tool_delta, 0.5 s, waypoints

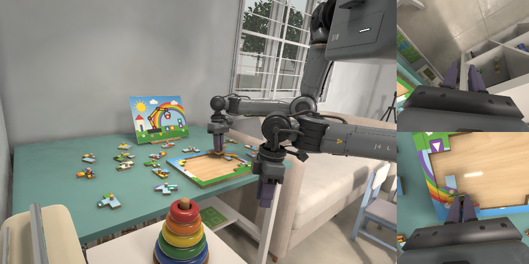R 124 354 994, 11 98 -13, -77 0 -64, 10. L 208 335 549, 0 100 0, -3 0 -100, 28. Base. Camera 408, 2 27 96, 100 -8 0

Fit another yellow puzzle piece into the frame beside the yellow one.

R498500507500500499490 L500500500 B500500500
